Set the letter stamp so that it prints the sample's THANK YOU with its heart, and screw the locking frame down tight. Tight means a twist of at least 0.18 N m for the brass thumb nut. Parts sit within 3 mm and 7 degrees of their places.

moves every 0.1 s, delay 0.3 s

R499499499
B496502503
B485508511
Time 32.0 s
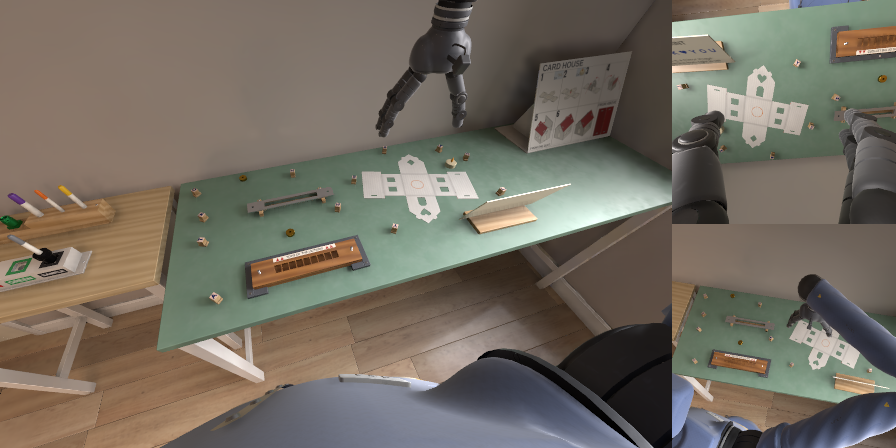C551 R549573384500600500401500486153t500408677i515590678m485590678e637466321

R498497497 B471514522
B460519530
B453522535
B452523535
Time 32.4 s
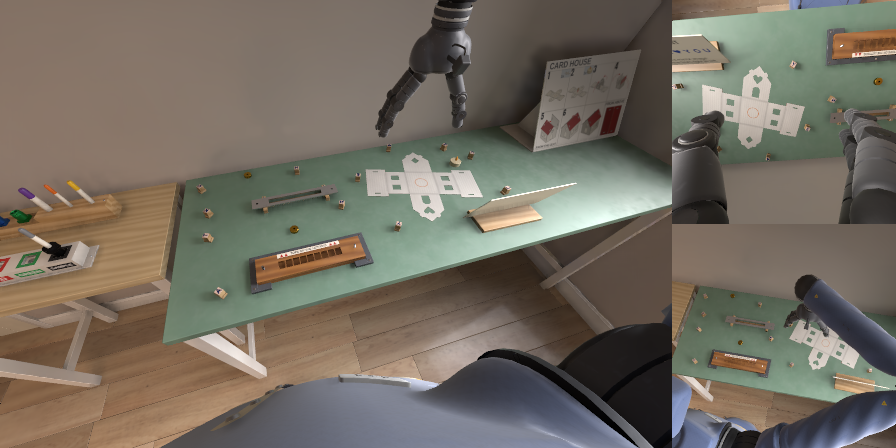C552 R549573384499600500401499486153t500408677i515590678m485590678e638466320

B456522533
B464518527
B477511517
hold
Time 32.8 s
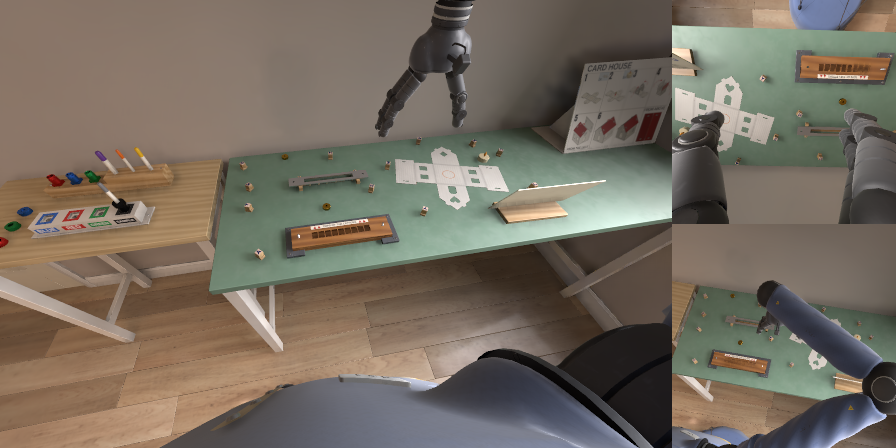C551 R549572384500600501401500486153t500408677i515590678m485590678e640466322

hold
hold
hold
hold
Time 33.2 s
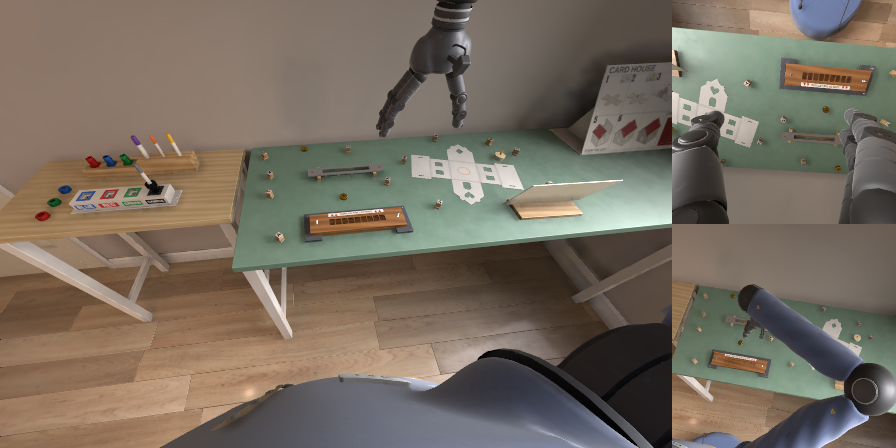C551 R550573385500600501401500486153t500408677i515590678m485590678e637466322

hold
hold
hold
R499498499
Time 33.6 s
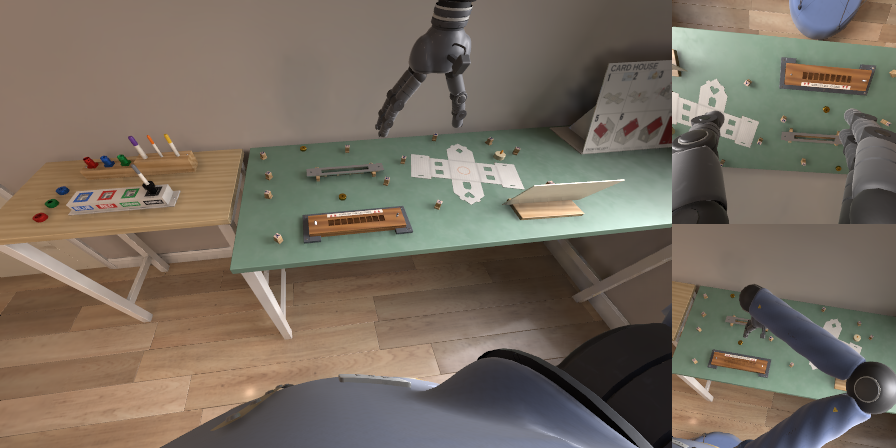C551 R549572384500600500401500486153t500408677i515590678m485590678e637466321

R499493498e502497500
R499486498e502490501
R499479498e501483501
R499474499e501480500
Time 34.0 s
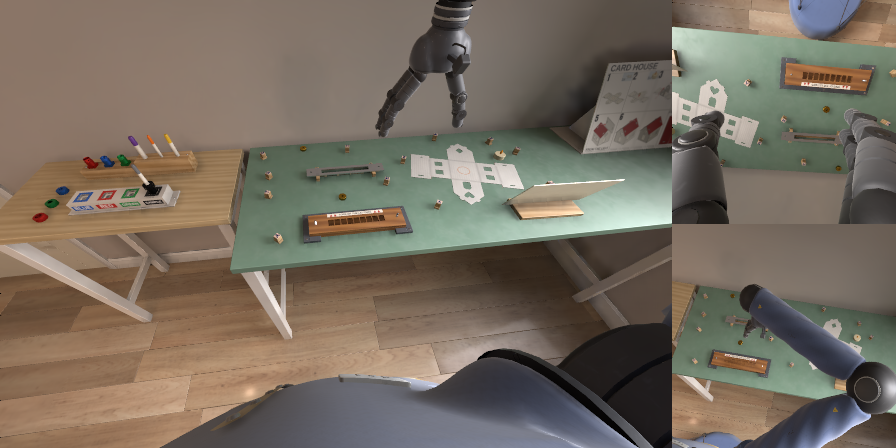C551 R549572384500600500401500486153t500408677i515590678m485590678e637466321

R499473499e501480500
R499476499e501481500
R499479499e501482501
R498480498e501483501
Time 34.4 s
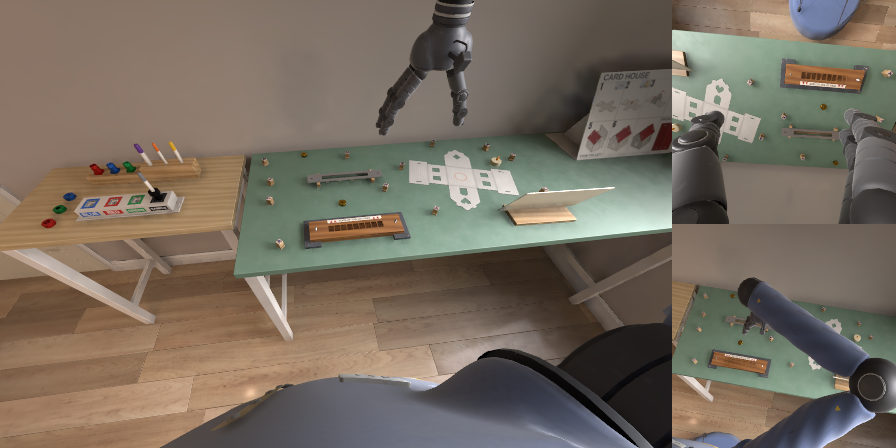C551 R549571384500600500401500486153t500408677i515590678m485590678e637467320

R498480498e502483501
R499479499e502483501
R499481499e502483502
R499487498e502487503
